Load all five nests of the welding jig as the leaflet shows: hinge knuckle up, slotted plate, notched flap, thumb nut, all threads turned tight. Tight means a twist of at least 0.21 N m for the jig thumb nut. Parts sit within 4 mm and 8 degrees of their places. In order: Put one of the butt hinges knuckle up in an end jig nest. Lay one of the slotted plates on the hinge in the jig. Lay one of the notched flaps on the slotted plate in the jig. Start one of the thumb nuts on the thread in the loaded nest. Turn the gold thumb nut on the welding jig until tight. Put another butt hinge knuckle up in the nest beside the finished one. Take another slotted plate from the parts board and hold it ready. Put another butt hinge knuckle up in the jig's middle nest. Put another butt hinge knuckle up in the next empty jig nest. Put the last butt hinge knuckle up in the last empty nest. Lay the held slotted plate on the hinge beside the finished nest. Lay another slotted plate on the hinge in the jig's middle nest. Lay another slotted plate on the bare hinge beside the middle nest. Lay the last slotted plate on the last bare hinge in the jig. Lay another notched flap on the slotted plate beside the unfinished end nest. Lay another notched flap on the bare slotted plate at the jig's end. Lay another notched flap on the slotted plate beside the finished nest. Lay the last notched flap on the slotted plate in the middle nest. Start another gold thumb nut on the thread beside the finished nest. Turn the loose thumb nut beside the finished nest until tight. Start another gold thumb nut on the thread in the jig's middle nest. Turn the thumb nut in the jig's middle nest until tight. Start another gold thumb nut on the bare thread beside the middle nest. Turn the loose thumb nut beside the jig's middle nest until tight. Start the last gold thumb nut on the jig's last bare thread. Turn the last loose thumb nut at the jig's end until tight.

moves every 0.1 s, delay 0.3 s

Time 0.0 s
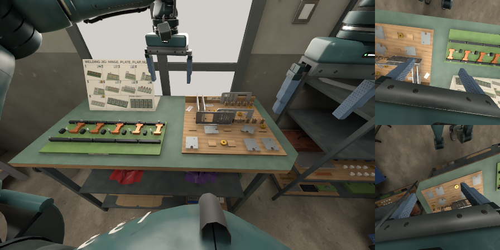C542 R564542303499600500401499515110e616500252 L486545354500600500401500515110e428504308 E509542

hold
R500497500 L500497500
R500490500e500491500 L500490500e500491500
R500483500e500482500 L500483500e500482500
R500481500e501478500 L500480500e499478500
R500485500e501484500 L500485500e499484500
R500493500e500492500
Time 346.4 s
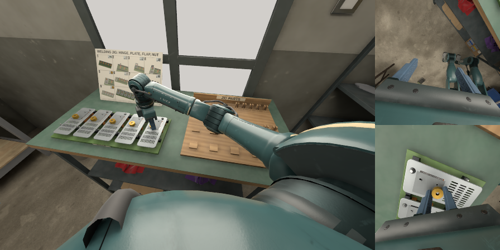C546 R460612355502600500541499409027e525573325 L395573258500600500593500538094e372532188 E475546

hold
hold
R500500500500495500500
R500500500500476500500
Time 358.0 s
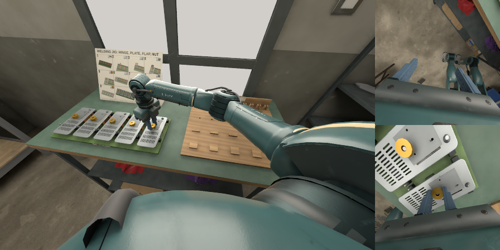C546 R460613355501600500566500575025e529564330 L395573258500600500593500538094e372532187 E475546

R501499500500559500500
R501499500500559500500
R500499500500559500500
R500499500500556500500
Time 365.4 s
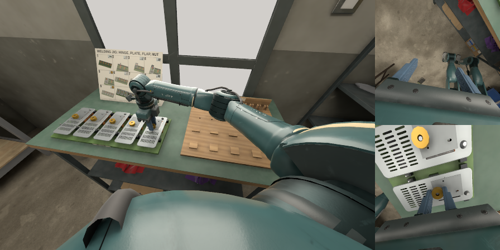C546 R460613355501600500541500591025e529564330 L395573258500600500593500538094e372532187 E475546

R501499500500560500500
R501499500500560500500
R500499500500560500500
R500499500500555500500
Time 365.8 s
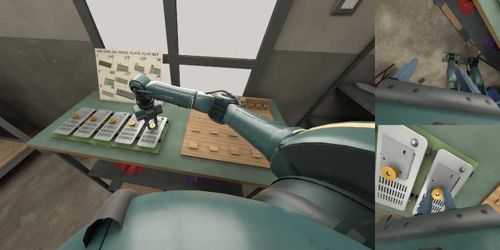C546 R460613355501600500596499529025e529567329 L395573258500600500593500538094e372532187 E475546

R500499500500547500500
R500499500500538500500
R500498500500529500500e498507496
R500498500500520500500
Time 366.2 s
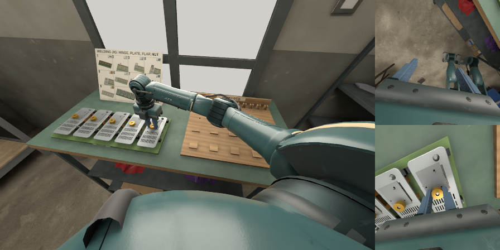C546 R460613355501600500588499453025e528569327 L395573258500600500593500538094e372532187 E475546

hold
hold
hold
hold
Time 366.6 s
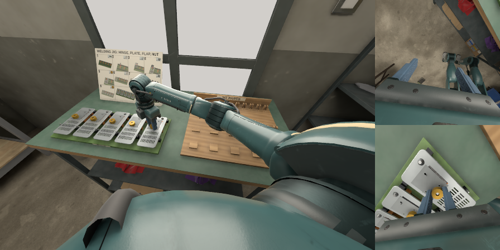C546 R460613354502600500572499430025e527571326 L395573258500600500593500538094e372532187 E475546

hold
R500497500
hold
hold
R500497500500501500513
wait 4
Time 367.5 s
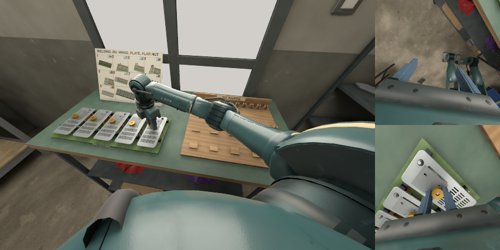C546 R460612355501600500571499429036e527571327 L395573258500600500593500538094e372532187 E475546

hold
R500500500
hold
R500501500
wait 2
R500501500
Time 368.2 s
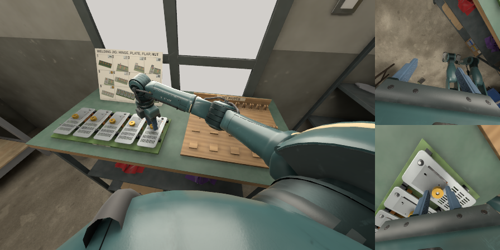C546 R460612355502600500571499429038e527571327 L395573258500600500593500538094e372532187 E475546

hold
hold
R500487500
R503474499
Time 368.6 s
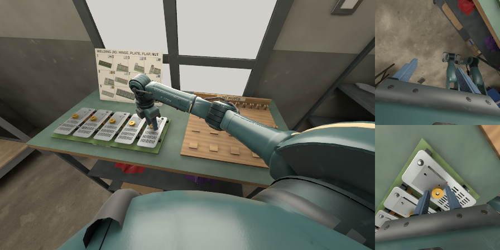C546 R460613355502600500571499429038e527571326 L395573258500600500593500538094e372532187 E475546

R516465496e519482512
R531467491e537477517
R545472488e552473518
R553479484500500500500e562470514
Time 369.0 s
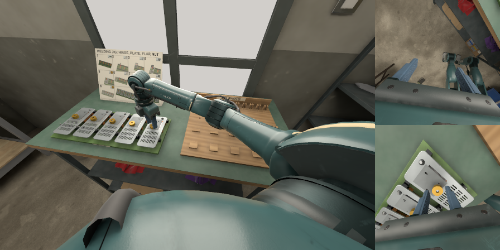C546 R461606354501600500571499429038e529567329 L395573258500600500593499538094e372532187 E475546

R556482483e566467508
R557482482499501500500e562472501
R557482482
R557482482
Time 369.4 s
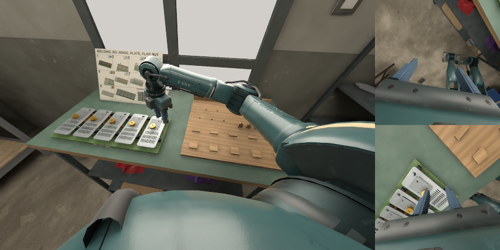C546 R479595349501600501571500429038e553555335 L395573258501600500593499538094e372532187 E475546

R556481483
R556482483499501500500
R557482483
R557482483
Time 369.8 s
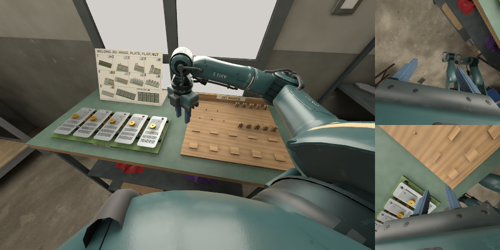C546 R503587341500600501570501429038e577549330 L395573258500600500593499538094e372532187 E475546

R557481483
R555482484
R548485486
R537488489
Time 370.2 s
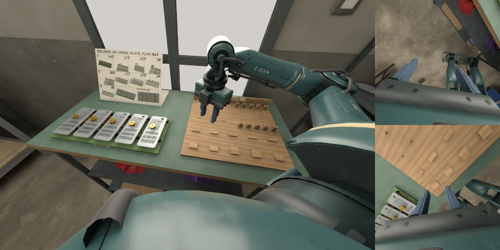C546 R526579334500600501569501428038e599545318 L395573258501600500593499538094e372532187 E475546

R521493494
R508497497
hold
R500500500
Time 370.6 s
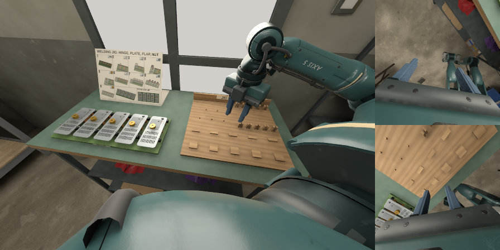C546 R544573328499600500569501428038e611541305 L395573258500600500593499538094e372532187 E475546

hold
hold
hold
hold
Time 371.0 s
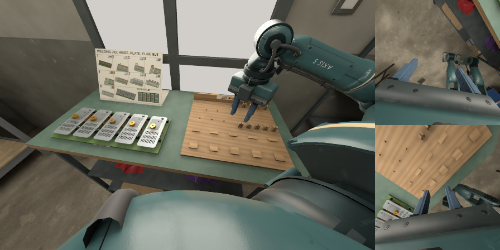C546 R544573328500600500569500428038e611541305 L395573258500600500593500538094e372532187 E475546

hold
hold
hold
hold
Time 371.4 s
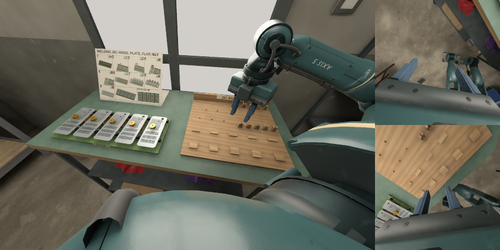C546 R544573328500600500569500428038e611541305 L395573258500600500593500538094e372532187 E475546

hold
hold
hold
hold
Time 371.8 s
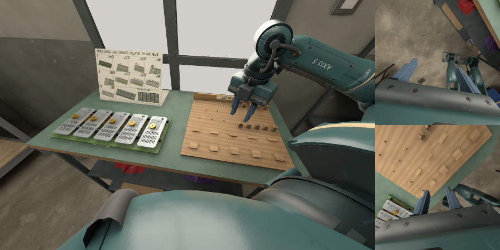C546 R544573328500600500569500428038e611541305 L395573258500600500593500538094e372532187 E475546

done
